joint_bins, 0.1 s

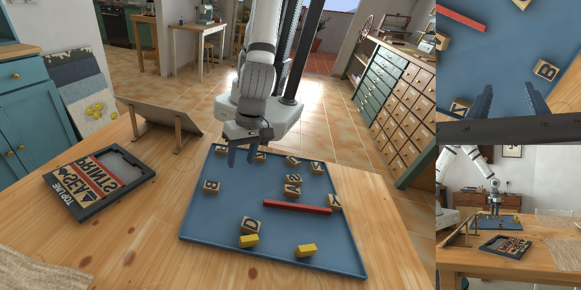R joints -28 24 119 -1 37 -29, 461 208 94, 1 0 -100, 84 -54 1, 50. Torso joints 422. Base. Camera 865 386 460, -68 -43 -59, -58 81 8

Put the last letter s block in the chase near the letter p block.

116 127 130 129 126 146 116 128 128 128 128
